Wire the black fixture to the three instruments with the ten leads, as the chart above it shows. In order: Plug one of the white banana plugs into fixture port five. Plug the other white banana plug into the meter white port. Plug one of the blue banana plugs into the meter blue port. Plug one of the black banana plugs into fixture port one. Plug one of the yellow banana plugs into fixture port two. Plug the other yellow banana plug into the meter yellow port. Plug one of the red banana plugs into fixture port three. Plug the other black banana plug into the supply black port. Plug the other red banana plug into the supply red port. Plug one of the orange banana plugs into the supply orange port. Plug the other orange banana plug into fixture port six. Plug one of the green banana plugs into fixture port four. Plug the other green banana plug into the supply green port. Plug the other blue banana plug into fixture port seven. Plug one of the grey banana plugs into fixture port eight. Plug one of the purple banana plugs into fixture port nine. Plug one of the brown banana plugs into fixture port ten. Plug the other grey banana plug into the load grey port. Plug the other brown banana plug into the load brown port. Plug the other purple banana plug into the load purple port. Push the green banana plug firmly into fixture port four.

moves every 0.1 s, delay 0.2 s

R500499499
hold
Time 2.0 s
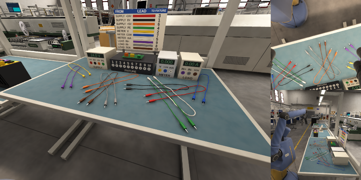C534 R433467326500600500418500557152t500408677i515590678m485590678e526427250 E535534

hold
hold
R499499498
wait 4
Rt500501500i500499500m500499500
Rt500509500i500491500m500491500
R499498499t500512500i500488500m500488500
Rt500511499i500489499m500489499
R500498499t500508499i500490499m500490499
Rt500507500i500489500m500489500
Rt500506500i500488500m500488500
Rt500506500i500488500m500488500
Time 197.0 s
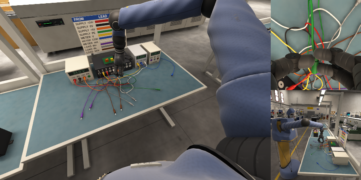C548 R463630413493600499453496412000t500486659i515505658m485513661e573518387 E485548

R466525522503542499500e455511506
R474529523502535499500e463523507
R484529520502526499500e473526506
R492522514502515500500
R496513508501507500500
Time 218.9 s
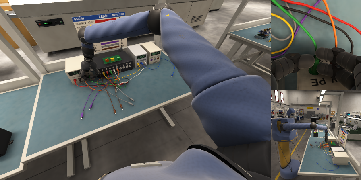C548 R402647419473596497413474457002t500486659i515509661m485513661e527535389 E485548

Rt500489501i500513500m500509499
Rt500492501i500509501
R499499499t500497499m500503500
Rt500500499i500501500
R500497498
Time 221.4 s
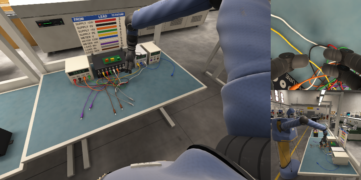C548 R494635430490599487492486401023t500477659i515522660m485522660e585509381 E485548

R552498508503478499500e531508493
R552499507503478499500
R553498507503479499500
R552498507502479499500
R552498508502479500500e530507489
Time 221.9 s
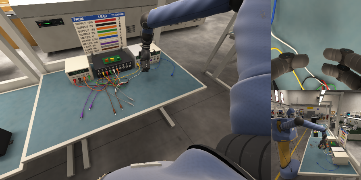C548 R520635434495599489527491404023t500477659i515522660m485522660e603510376 E485548

R553499508502480500500e532509488
R554499507502480500500
R553498507502481500500
R553498508502482500500
R553498508502483501500e530513486
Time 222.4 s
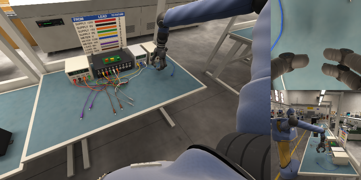C548 R548635439497600491561495421023t500477659i515522660m485522660e619511368 E485548

R553499508502484501500e530515486
R552504507502485501500e524510487
R548514507502486500500e519514491
R540523505501487500500e517525495
R527531503501490500500e511528500
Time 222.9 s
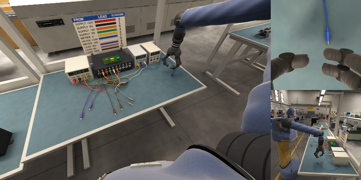C548 R578639444497600494582499443023t500477659i515522660m485522660e633516360 E485548

R513532501501493500500e505524503
R504524500501496500500e502521504
R500514498501498500500e503521503
R499506498
hold
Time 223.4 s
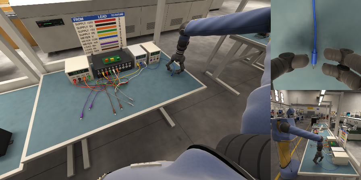C548 R584652445497600494588500452023t500477659i515522660m485522660e638528360 E485548

hold
R498503499
R497508499500501499500
R498510499
R499508499
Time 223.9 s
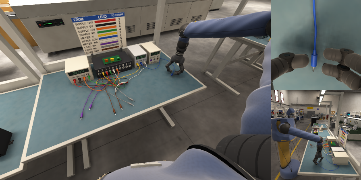C548 R584656445497600494587500451023t500477659i515522660m485522660e637530361 E485548

R500504499
hold
hold
Rt500505500i500496500m500496500
Ri500495500m500495500
Rt500505500i500495500
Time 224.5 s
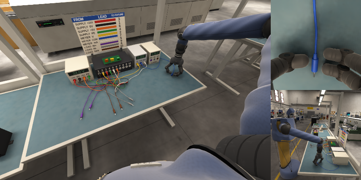C548 R584658445497600495587500451023t500477659i515522660m485522660e637531361 E485548

Rt500503500i500495500m500495500
Rt500503500i500495500m500495500
Rt500503500i500495500m500495500
Rt500504500i500495500m500495500
Rt500504500i500495500m500495500
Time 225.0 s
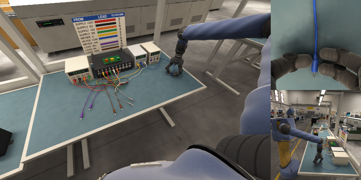C548 R584658445497600495587500451008t500483659i515514660m485514660e637531361 E485548

Rt500499500i500495500m500500499
Rt500503498i500498499m500497498
Rt500510493i500494495m500492495
Rt500516489i500489492m500487493
Rt500518488i500487491m500485491
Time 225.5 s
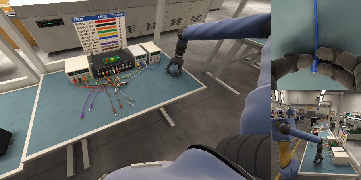C548 R584658445497600494587500451004t500485659i515510660m485513660e637531361 E485548

Rt500519488m500484491
hold
Ri500486491
Rm500483491
R499498499
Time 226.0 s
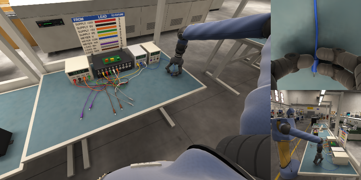C548 R584657445497600494587500451004t500485659i515510660m485513660e637531361 E485548

R499491499
R499480499
R499465499500505500500
R496453498500510499500
R487448497499515498500e494481500
